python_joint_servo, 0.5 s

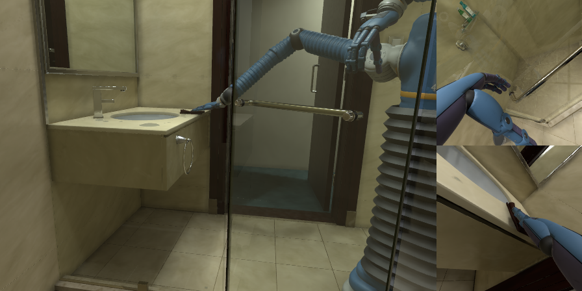R joints 34 111 -71 92 28 -37 116, 367 -1083 730, 10 -30 -95, 29 -90 32, 30, tips 62 120 84, 26 159 113, 4 172 118, -19 163 112. L joints 117 27 -86 128 74 -96 100, 534 -44 1017, 0 0 -100, -100 0 0, 116, tips 15 27 139, 23 -111 142, 6 -111 142, -10 -112 137. Torso joints 236. Camera 1354 408 976, -57 -79 -21, -81 58 2
right.servo_j([0.593, 1.944, -1.247, 1.603, 0.497, -0.649, 2.030])
right.gripper.move(0.030)
right.move_thumb(0.062, 0.120, 0.084)
right.move_index(0.026, 0.159, 0.113)
right.move_middle(0.004, 0.172, 0.118)
right.move_ring(-0.019, 0.163, 0.112)
left.servo_j([2.048, 0.473, -1.506, 2.235, 1.299, -1.678, 1.741])
left.gripper.move(0.116)
left.move_thumb(0.015, 0.027, 0.139)
left.move_index(0.023, -0.111, 0.142)
left.move_middle(0.006, -0.111, 0.142)
left.move_ring(-0.010, -0.112, 0.137)
torso.move(0.236)

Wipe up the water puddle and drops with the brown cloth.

right.servo_j([0.590, 1.903, -1.134, 1.710, 0.543, -0.821, 1.973])
right.gripper.move(0.029)
right.move_thumb(0.063, 0.120, 0.084)
right.move_index(0.027, 0.159, 0.111)
right.move_middle(0.005, 0.169, 0.121)
left.servo_j([2.049, 0.472, -1.506, 2.235, 1.299, -1.678, 1.741])
